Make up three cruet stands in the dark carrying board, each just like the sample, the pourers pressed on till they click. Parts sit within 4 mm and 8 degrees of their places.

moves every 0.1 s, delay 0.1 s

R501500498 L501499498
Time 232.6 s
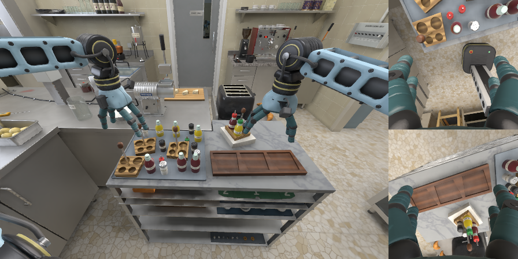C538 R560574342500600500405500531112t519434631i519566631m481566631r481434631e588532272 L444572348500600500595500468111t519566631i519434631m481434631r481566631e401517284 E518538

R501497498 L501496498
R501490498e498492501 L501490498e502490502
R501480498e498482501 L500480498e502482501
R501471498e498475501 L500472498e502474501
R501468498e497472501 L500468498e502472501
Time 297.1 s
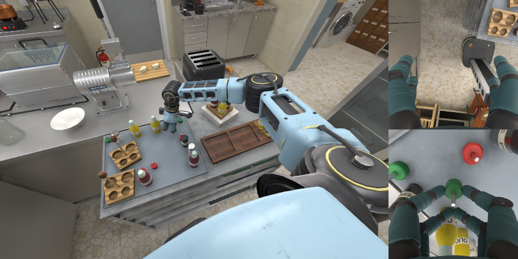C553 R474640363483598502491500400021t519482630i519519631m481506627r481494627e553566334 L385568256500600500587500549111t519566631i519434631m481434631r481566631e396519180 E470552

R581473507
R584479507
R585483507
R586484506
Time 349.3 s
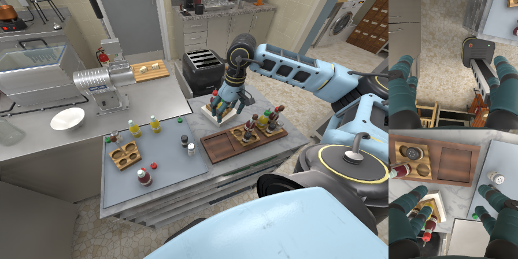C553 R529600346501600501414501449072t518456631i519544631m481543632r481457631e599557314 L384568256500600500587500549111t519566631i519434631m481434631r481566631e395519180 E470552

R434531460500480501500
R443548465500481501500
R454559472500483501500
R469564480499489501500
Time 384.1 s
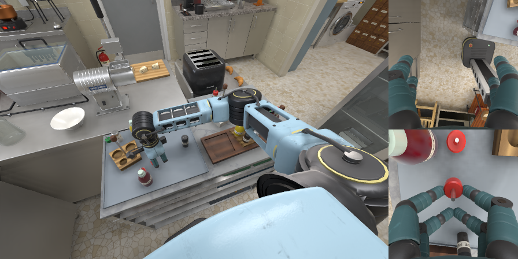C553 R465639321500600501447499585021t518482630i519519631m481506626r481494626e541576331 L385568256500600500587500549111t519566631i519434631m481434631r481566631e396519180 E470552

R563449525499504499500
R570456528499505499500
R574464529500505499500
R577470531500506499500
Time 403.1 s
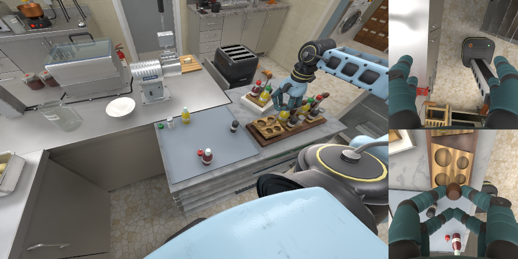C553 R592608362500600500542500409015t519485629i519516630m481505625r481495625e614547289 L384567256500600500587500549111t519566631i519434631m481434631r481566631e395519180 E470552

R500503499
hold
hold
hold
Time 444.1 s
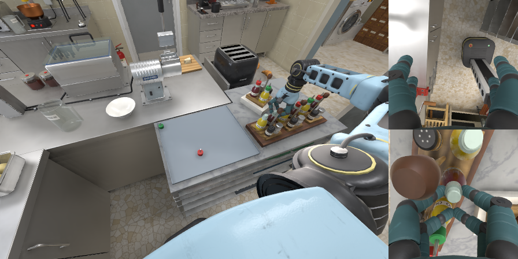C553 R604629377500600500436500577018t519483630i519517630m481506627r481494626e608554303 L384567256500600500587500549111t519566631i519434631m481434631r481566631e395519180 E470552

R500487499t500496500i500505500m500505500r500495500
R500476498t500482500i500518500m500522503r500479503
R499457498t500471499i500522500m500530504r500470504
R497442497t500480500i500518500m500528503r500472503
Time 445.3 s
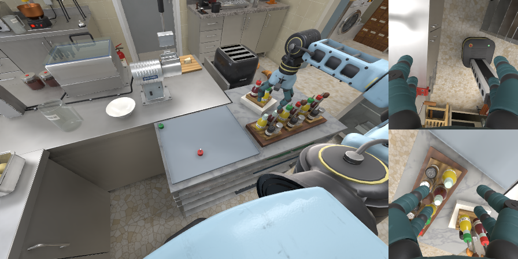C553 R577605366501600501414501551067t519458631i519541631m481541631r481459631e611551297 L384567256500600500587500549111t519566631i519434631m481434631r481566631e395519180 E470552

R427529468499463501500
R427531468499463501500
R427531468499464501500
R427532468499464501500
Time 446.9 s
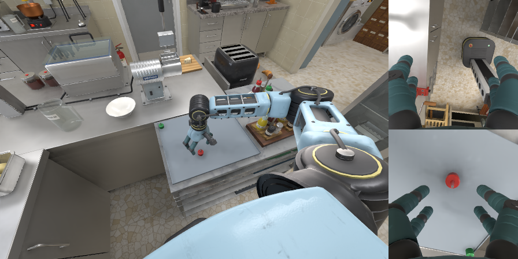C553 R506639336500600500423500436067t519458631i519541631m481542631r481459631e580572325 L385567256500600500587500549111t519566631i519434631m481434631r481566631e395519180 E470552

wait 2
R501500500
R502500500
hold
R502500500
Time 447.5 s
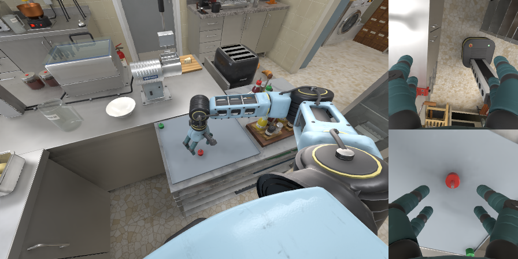C553 R506639337500600500423500436067t519458631i519541631m481542631r481459631e580572325 L385567256500600500587500549111t519566631i519434631m481434631r481566631e395519180 E470552

hold
hold
R501513500t500513500i500488500m500488500r500512500
R501525500
R501530500t500512500i500488500m500488500r500512500
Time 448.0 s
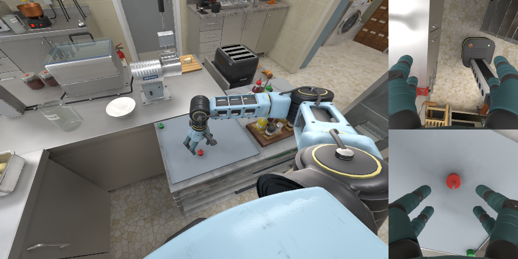C553 R506641337500600500423500436057t519464631i519537631m481537631r481463631e581572325 L385567256500600500587500549111t519566631i519434631m481434631r481566631e395519180 E470552

R500525500t500512500i500488500m500488500r500512500
R500515499t500512500i500488500m500488500r500512500
Rt500512500i500488500m500488500r500513500
R501502499t500505500i500489500m500489500r500506500
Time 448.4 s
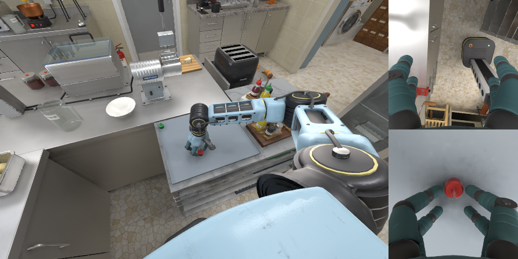C553 R506649337500600500423500436025t519481631i519522631m481522631r481479631e579575325 L385567256500600500587500549111t519566631i519434631m481434631r481566631e395519180 E470552

R501500499t500499500i500499500m500495500r500506500
Rt500501499i500498499m500500499r500502499
R501499500t500508498i500492497m500494498r500509497
R504490501t500513496i500484494m500487495r500515494
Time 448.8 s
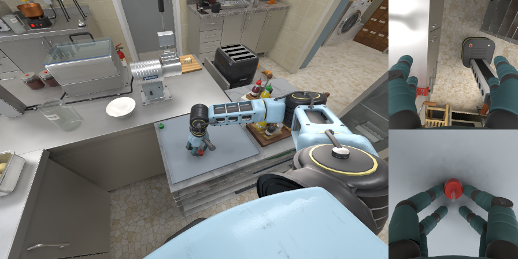C553 R506649337500600500423500436024t519480631i519521631m481517631r481484631e579575325 L385567256500600500587500549111t519566631i519434631m481434631r481566631e395519180 E470552

R510480504500503500500t500515495i500479492m500482493r500518492
R526467511500511500500t500513495m500487494r500513494
R543460520500519500500t500513495i500478491
R557458530500526500500
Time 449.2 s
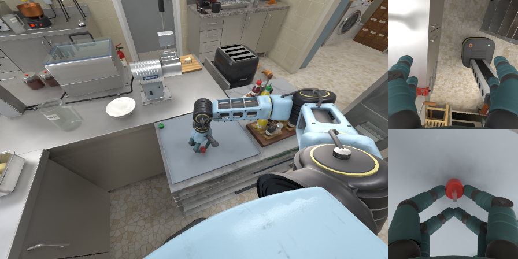C553 R510643339500600500419500441021t519483631i519520631m481507627r481495627e582573324 L385567256500600500587500549111t519566631i519434631m481434631r481566631e395519180 E470552

R565460536500530500500
R568462540500533500500
R569463542500534500500
R568463543500533499500
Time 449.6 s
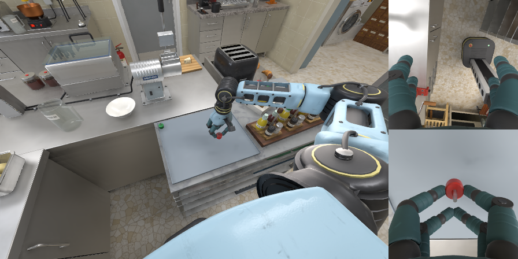C553 R533628352499600500403499476021t519483630i519520631m481507627r481495627e599561314 L384567256500600500587500549111t519566631i519434631m481434631r481566631e395519180 E470552

R568463542500533499500
R569463541500533499500
R570463539500533500500
R572463536500533500500
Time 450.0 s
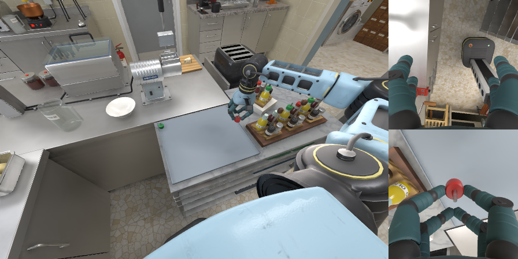C553 R553618364500600500400500508021t519483630i519520631m481507627r481495627e604557308 L384567256500600500587500549111t519566631i519434631m481434631r481566631e395519180 E470552

R574465532500533500500
R577469526500533499500
R580474521500533499500
R580487513500530499500
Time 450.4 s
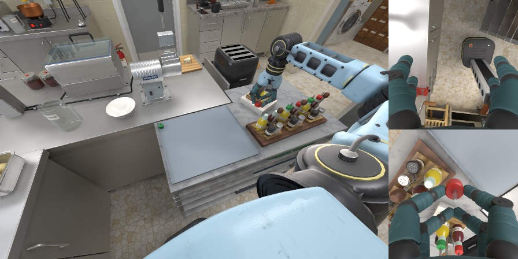C553 R577607375499600500410499544021t519483630i519520631m481507627r481495627e606554305 L384567256500600500587500549111t519566631i519434631m481434631r481566631e395519180 E470552

R576501507501525499500
R561521502501517498500
R542536499
R522540498
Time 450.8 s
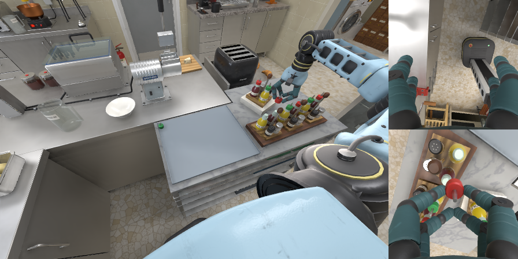C553 R600608378499600500426499567021t519483630i519520631m481507627r481495627e608552302 L384567256500600500587500549111t519566631i519434631m481434631r481566631e395519180 E470552

R509534498
R502520498
R500509498
R499503498500500500500
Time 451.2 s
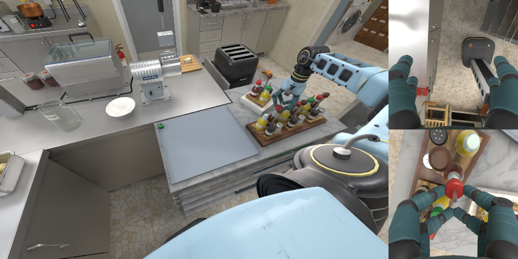C553 R604618377500600500426500568021t519483630i519520631m481507627r481495627e608552301 L384567256500600500587500549111t519566631i519434631m481434631r481566631e395519180 E470552

hold
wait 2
R500499499
hold
R499498498
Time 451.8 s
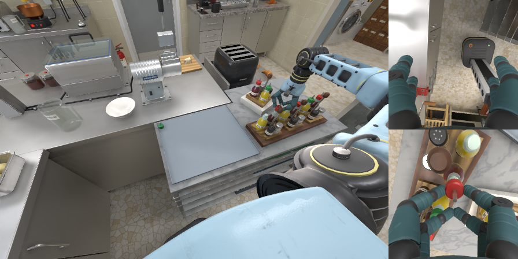C553 R604619377500600500427500568021t519483630i519520631m481507627r481495627e608553302 L384567256500600500587500549111t519566631i519434631m481434631r481566631e395519180 E470552

hold
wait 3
R500500499
R499502498
R499504498
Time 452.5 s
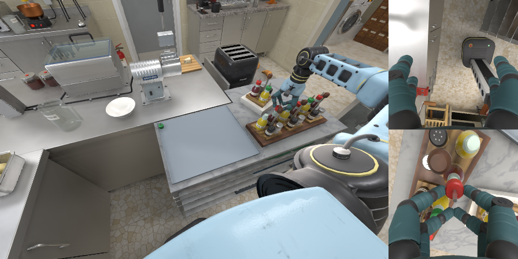C553 R604618377500600500427500568021t519483630i519520631m481507627r481495627e608553301 L384567256500600500587500549111t519566631i519434631m481434631r481566631e395519180 E470552

R499505498
R500506498
R500506498
R500506498
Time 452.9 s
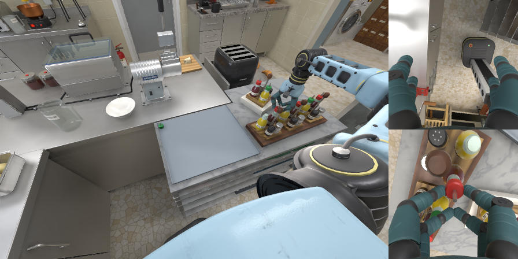C553 R604620377500600500426500568021t519483630i519520631m481507627r481495627e608553302 L384567256500600500587500549111t519566631i519434631m481434631r481566631e395519180 E470552

R500506499
R500504499
hold
hold
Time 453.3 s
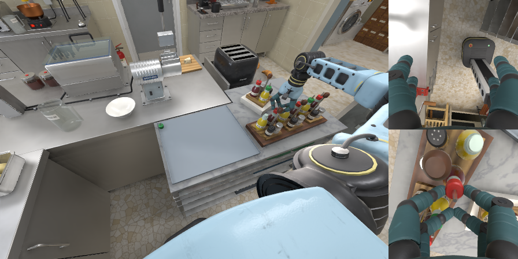C553 R604622377500600500427500568021t519483630i519520631m481507627r481495627e608553302 L384567256500600500587500549111t519566631i519434631m481434631r481566631e395519180 E470552

hold
R500500499t500517494i500471487m500486493r500514493
R500501499t500530484i500454469m500470477r500530477
R500502499t500541469i500445443m500459454r500541454
R500502498m500459454
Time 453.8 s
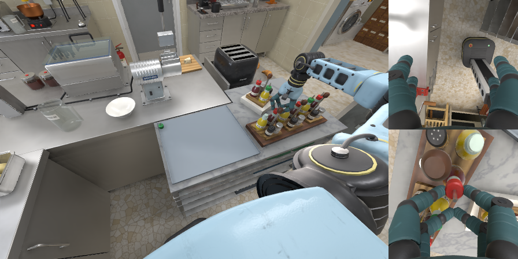C553 R604623377500600500426500568020t519484631i519520631m481506627r481496626e608553302 L384567256500600500587500549111t519566631i519434631m481434631r481566631e395519180 E470552

R500505499t500541468i500445441m500459453r500540453
R500508499t500540470r500540454
R500510500i500445442
R500513500
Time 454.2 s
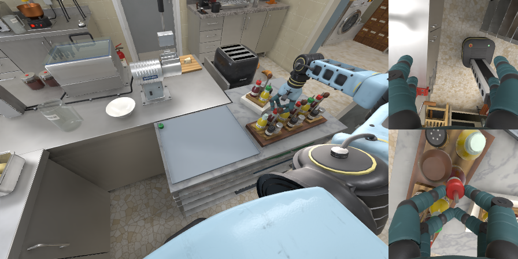C553 R604624377500600500427500568018t519485629i519520631m481505627r481497626e608553302 L384567256500600500587500549111t519566631i519434631m481434631r481566631e395519180 E470552

R501513501
R501512501t499540469i500445443
R500506500
R500500500
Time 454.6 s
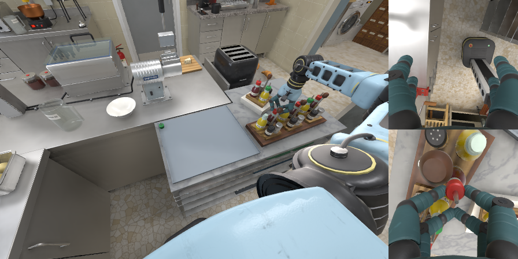C553 R605625378499600500427499568018t519486628i519520630m481506627r481497626e608554304 L384568256500600500587500549111t519566631i519434631m481434631r481566631e395519182 E470552

R500499500
hold
R500500499
hold
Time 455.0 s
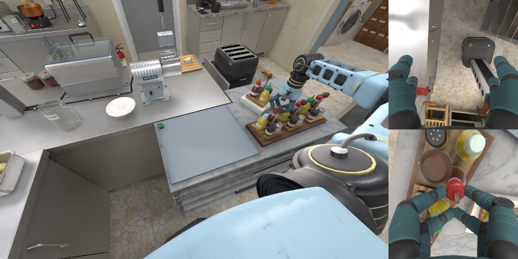C553 R604624377499600500427500568018t518486628i519520631m481506627r481497626e608553302 L384567256500600500587500549111t519566631i519434631m481434631r481566631e395519180 E470552

hold
hold
R501505500
R501509500
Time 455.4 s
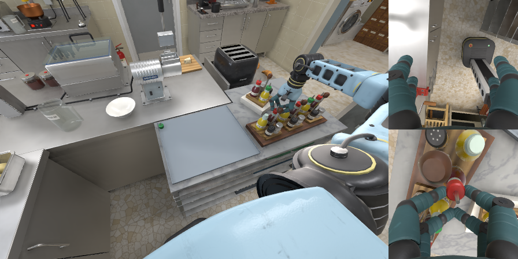C553 R604624377500600500426500568018t518486628i519520631m481506627r481497626e608553302 L384567256500600500587500549111t519566631i519434631m481434631r481566631e395519180 E470552

R501513501
R501516501
R501517502
R501515502t501538472
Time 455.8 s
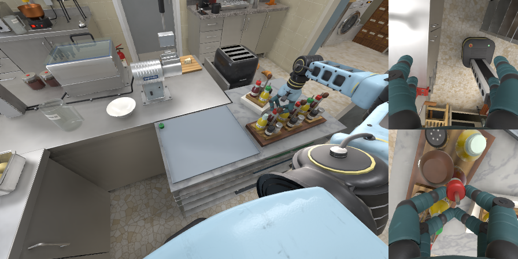C552 R605625378499600500427499568018t518487627i519521631m481506627r481497626e608554305 L385568256500600500587500549111t519566631i519434631m481434631r481566631e395519182 E470552

R500507502
R499498500
R499497500
hold
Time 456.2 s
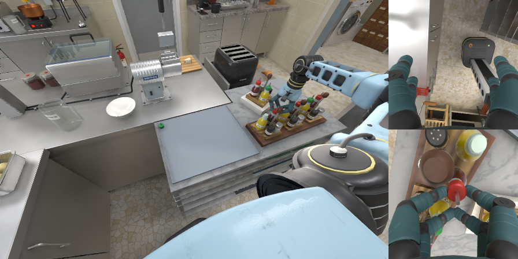C553 R604625378499600500426499568018t519487627i519522631m481506627r481497626e608554303 L384567256500600500587500549111t519566631i519434631m481434631r481566631e395519181 E470552

R500498499
hold
hold
hold
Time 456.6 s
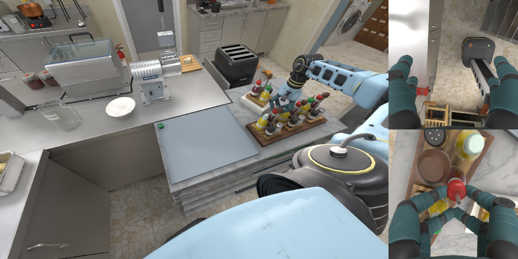C553 R604624377500600500426500568018t520487627i519522631m481506627r481497626e608553302 L384567256500600500587500549111t519566631i519434631m481434631r481566631e395519180 E470552

hold
Rt499530482i500449462m500464468r500534468
R500498498t500511495i500479492m500485491r500514491
R500497498t500499500i500501500m500501500r500499500
Rt500497500i500503500m500503500r500497500
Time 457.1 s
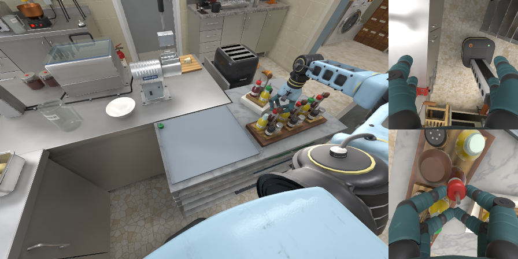C553 R604624377500600500427500568020t520487628i519523631m481506627r481496626e608553302 L384567256500600500587500549111t519566631i519434631m481434631r481566631e395519180 E470552

R500496499t500495500i500504499m500505500r500496500
R500494499t500480502i500516499m500522503r500476503
R500486499t499470502i500522499m500530503r500468504
R499476499t499477502i500515500m500527503r500470503
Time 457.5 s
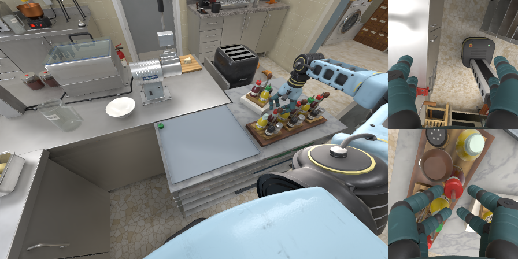C553 R604623377500600500427500568041t520474629i519532631m481518629r481484628e608553302 L384567256500600500587500549111t519566631i519434631m481434631r481566631e395519180 E470552

R493458500t499490501i500506500m500518501r500481501
R484444500500499500500
R465442502501497500500
R446451503501493499500r500498500
